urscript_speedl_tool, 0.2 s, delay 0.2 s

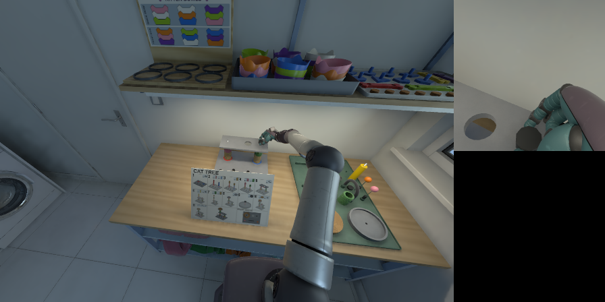R 223 642 767, -53 84 13, 3 -13 99, 15, tips 16 27 124, 16 67 125, 6 46 62, -10 43 56, -22 42 51. Base. Camera 861, 0 69 73, 100 0 0

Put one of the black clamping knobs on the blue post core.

speedl(in_tool([-0.004, 0.001, 0.005, 0.00, 0.00, 0.00]), a=5)
rq_move(255)
set_thumb([0.000, 0.000, 0.000])
set_index([0.000, 0.000, 0.000])
set_middle([0.000, 0.000, 0.000])
set_ring([0.000, 0.000, 0.000])
set_little([0.000, 0.000, 0.000])
set_base([0.000, 0.000, 0.00])
